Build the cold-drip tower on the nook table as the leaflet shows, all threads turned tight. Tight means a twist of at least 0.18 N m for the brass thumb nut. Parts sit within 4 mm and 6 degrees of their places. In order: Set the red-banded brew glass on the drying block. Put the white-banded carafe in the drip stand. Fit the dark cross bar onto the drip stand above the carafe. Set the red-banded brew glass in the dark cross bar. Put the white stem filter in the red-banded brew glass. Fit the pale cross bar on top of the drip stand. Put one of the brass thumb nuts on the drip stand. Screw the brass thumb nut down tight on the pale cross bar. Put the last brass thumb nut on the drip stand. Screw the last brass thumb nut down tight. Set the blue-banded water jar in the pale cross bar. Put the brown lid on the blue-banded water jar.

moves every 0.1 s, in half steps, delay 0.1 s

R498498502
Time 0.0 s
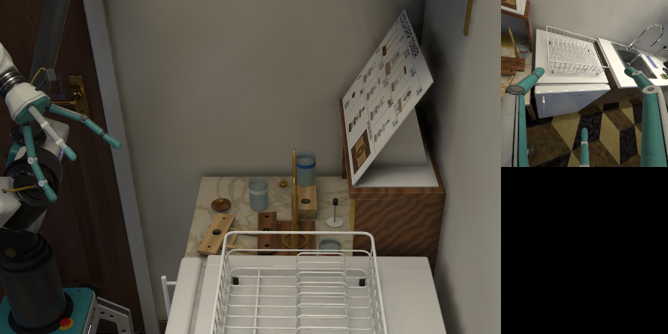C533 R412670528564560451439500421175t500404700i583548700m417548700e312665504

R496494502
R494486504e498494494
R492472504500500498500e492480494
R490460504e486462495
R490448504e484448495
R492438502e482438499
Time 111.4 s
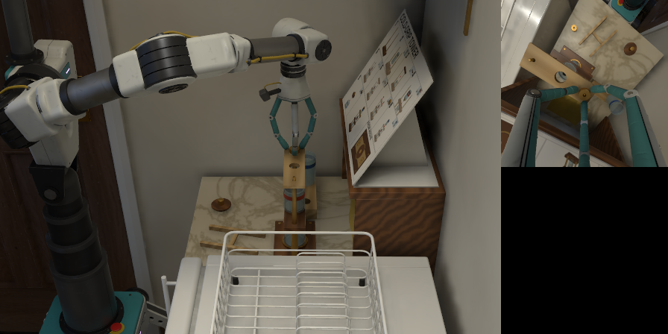C533 R522710603500600500489500599032t500478699i519511699m480511699e457623543

R498498502500356500500m499501500
R496498502498356500500e506522492
R496498502498356500500
R498498502498356500500
R498496504500356502500
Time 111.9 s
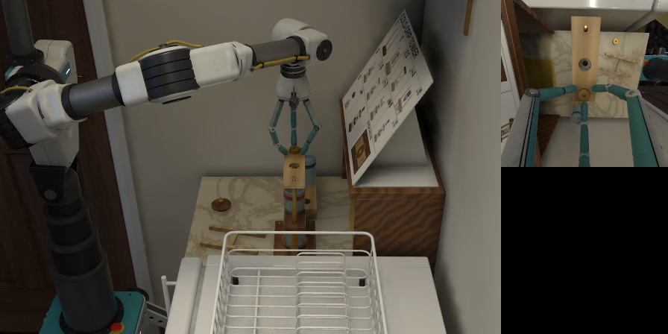C533 R522710603500600500411501545036t500475700i521512700m479512699e459627541

R498498502500356502500
R498498502500356502500e504520494
R498498502500356500500
R498498502500356500500
R498498502500356500500
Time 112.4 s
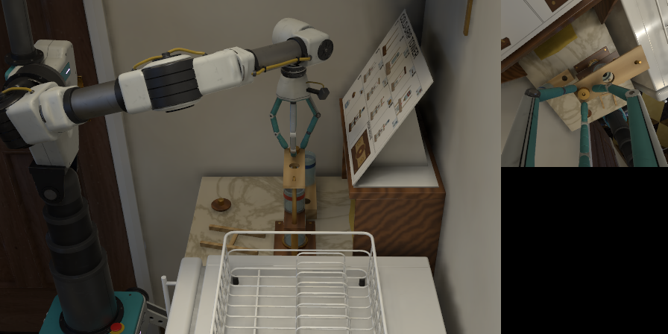C533 R522710603500600500414500449036t500475700i521512700m479512699e460631540

R498498502500356500500
R498498502500356500500e504514498
R498498504500356500500
R498496502500356500500
R498496502500356500500
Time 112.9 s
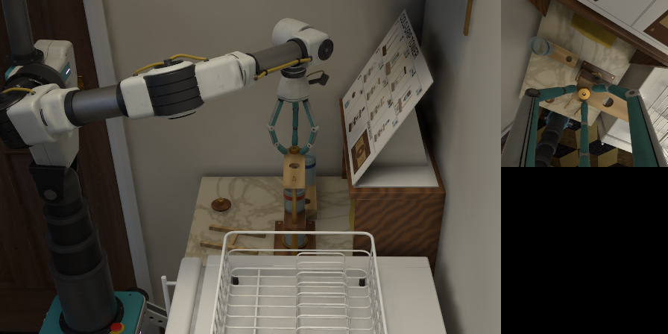C533 R522711603500600500497500400036t500475700i521512700m479512699e460634539

R498498502500356500500
R498498502500356500500
R496498504500356502500
R498498502500356500500e504512502
R498498502500356500500
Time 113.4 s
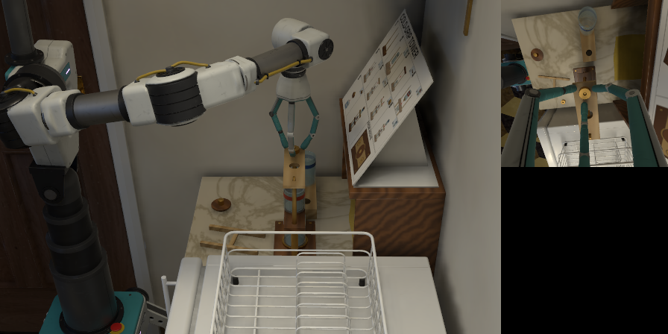C533 R522710603500600500582500443036t500475700i521512700m479512699e461637538

R498498502500360500500
R498498504500384500500
R498498502498416500500
R498498502498452500500
hold
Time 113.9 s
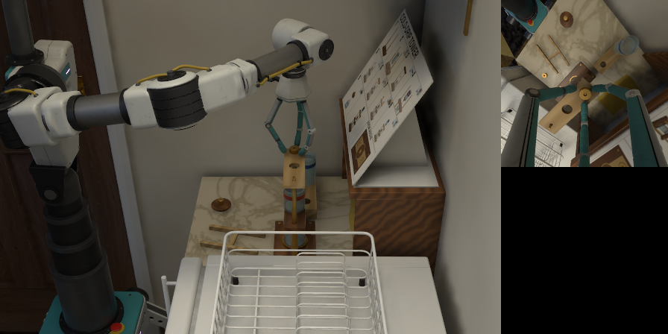C533 R522711603500600500598500521036t500475700i521512700m479512699e461639538

R498496504500492500500
hold
R498498502
hold
Rt500506500i496497500m505498500
R498498504500502500500t500510500m509495500
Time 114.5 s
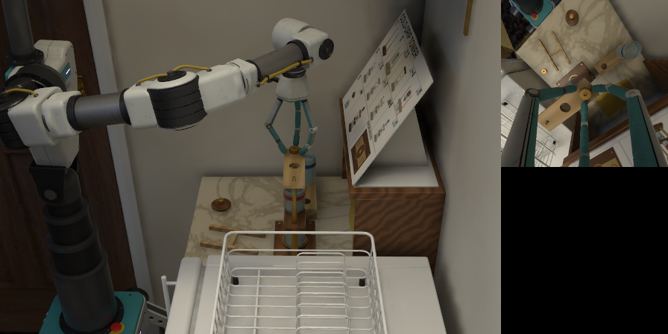C533 R522710603500600500596500527036t500475700i521512700m479512699e461640538

R498498504500504500500t500505500i496497500m504498500
R498498504500506500500t500505500i495498500m504497500
R498498504500510500500i495498500m500500499
R498498502500518500500t500505498i495497498m506497498
R498498502500544500500t500510496i488493495m514492495
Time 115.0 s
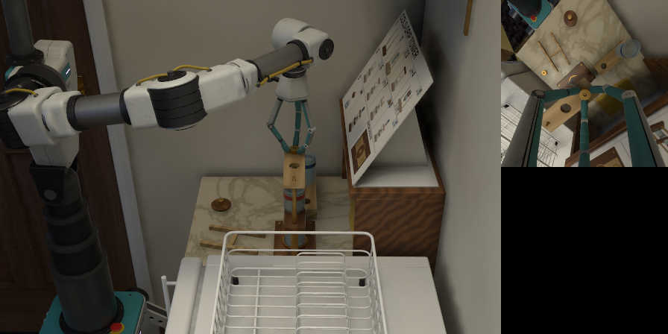C533 R522710604500600500597500523023t500484700i516509700m484509699e461640538

R498498502500584500500t500515494i480489491m521487492
R498498502500618500500t500515494i479490491m521487491
R498498502498638498500i479491492m520487492e498488504
R498498502498644498500
R498496502498646498500i479492492
